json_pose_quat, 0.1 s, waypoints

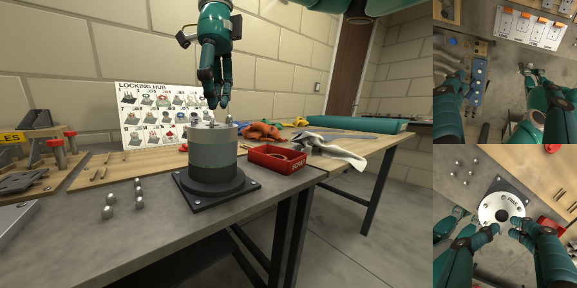R 403 -251 1027, 0 0 -100, 48 -88 0, 15, tips 0 -17 145, 12 17 147, -12 13 146. L 338 402 1263, 0 0 -100, 0 -100 0, 126, tips 0 75 145, 12 -74 147, -12 -74 147. Base. Head -40 15. Camera 174 -60 1018, 74 -62 -26, -64 -77 0
{"right": {"position": [0.403, -0.251, 1.027], "rotation": [0.001, 0.969, 0.248, 0.000], "gripper": 0.015, "thumb": [0.000, -0.017, 0.145], "index": [0.012, 0.017, 0.147], "middle": [-0.012, 0.013, 0.146]}, "left": {"position": [0.338, 0.402, 1.263], "rotation": [0.000, -1.000, 0.000, -0.002], "gripper": 0.126, "thumb": [0.000, 0.075, 0.145], "index": [0.012, -0.074, 0.147], "middle": [-0.012, -0.074, 0.147]}, "base": [0.000, 0.000, 0.000], "head": [-0.698, 0.262]}

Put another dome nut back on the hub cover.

{"right": {"position": [0.425, -0.184, 1.027], "rotation": [0.001, 0.844, 0.537, 0.000], "gripper": 0.016, "thumb": [0.000, -0.018, 0.145], "index": [0.012, 0.016, 0.147], "middle": [-0.012, 0.016, 0.147]}, "left": {"position": [0.338, 0.403, 1.264], "rotation": [0.000, -1.000, 0.000, -0.001]}, "head": [-0.691, 0.260]}
